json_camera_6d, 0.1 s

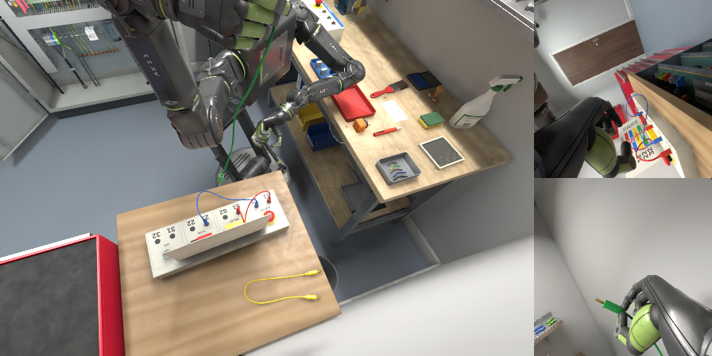R 24 -229 356, 87 -9 49, 45 57 -69, 0, tips 18 37 106, 19 55 108, 7 45 63, -10 42 56, -22 42 51. L -2 -107 945, -5 98 -21, 100 5 0, 15, tips 18 -25 106, 17 -68 108, 6 -43 74, -10 -40 66, -22 -40 59. Base. Camera 894, 4 -50 -87
{"right": {"position": [0.024, -0.229, 0.356], "rotation": [0.219, -0.816, -0.534, 0.448, 0.571, -0.688], "gripper": 0.000, "thumb": [0.018, 0.037, 0.106], "index": [0.019, 0.055, 0.108], "middle": [0.007, 0.045, 0.063], "ring": [-0.010, 0.042, 0.056], "little": [-0.022, 0.042, 0.051]}, "left": {"position": [-0.002, -0.107, 0.945], "rotation": [-0.008, 0.205, 0.979, 0.999, 0.053, -0.003], "gripper": 0.015, "thumb": [0.018, -0.025, 0.106], "index": [0.017, -0.068, 0.108], "middle": [0.006, -0.043, 0.074], "ring": [-0.010, -0.040, 0.066], "little": [-0.022, -0.040, 0.059]}, "base": [0.000, 0.000, 0.000]}

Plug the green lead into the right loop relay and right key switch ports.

{"right": {"position": [0.021, -0.261, 0.379], "rotation": [0.220, -0.839, -0.497, 0.484, 0.536, -0.691], "gripper": 0.000, "thumb": [0.018, 0.042, 0.104], "index": [0.019, 0.051, 0.106], "middle": [0.007, 0.044, 0.063], "ring": [-0.010, 0.041, 0.057], "little": [-0.022, 0.042, 0.050]}, "left": {"position": [-0.001, -0.107, 0.945], "rotation": [-0.008, 0.205, 0.979, 0.999, 0.053, -0.002], "gripper": 0.015, "thumb": [0.018, -0.025, 0.106], "index": [0.017, -0.068, 0.107], "middle": [0.006, -0.043, 0.074], "ring": [-0.010, -0.040, 0.065], "little": [-0.022, -0.040, 0.059]}, "base": [0.000, 0.000, 0.000]}
